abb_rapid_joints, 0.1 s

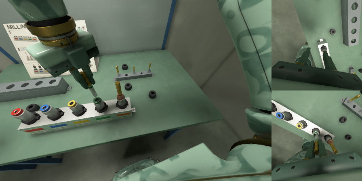R joints 139 4 -98 93 156 -101 81, 418 52 225, 0 0 -100, 57 -82 1, 13. L joints 144 73 -102 107 -128 144 -146, 431 395 248, 1 0 -100, 81 -59 1, 43. Torso joints 214. Base. Camera 194 -23 420, 59 -20 -78, -32 -95 0
T_ROB_R: MoveAbsJ [139.1,3.7,-98.3,92.6,156.2,-101.3,81.1], vmax, fine, tool0;
T_ROB_R: g_MoveTo 13.1;
T_ROB_L: MoveAbsJ [144.0,72.9,-102.1,107.4,-127.9,144.5,-146.4], vmax, fine, tool0;
T_ROB_L: g_MoveTo 43.4;
Set_torso [213.6];
Set_base [0.0,0.0,0.0];

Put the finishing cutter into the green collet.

T_ROB_R: MoveAbsJ [138.4,3.3,-98.3,93.4,154.9,-99.9,81.5], vmax, fine, tool0;
T_ROB_R: g_MoveTo 0.2;
T_ROB_L: MoveAbsJ [144.1,73.0,-102.1,107.4,-127.9,144.5,-146.4], vmax, fine, tool0;
